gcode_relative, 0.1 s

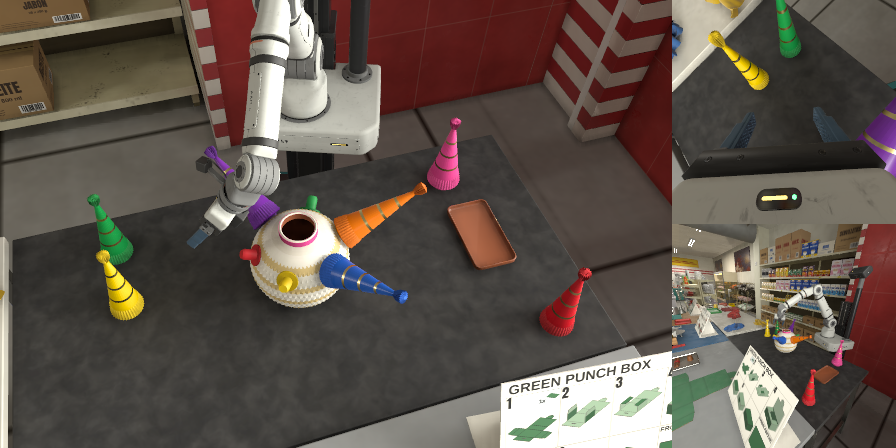R 612 -147 221, -2 -58 -82, -95 26 -16, 84. Base. Camera 1399 169 1290, -61 -3 -79, -7 100 1

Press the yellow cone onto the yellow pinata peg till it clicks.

G91 G1 X15.6 Y-12.1 Z-12.1 A-3.2 B1.8 C0.0 S83.8
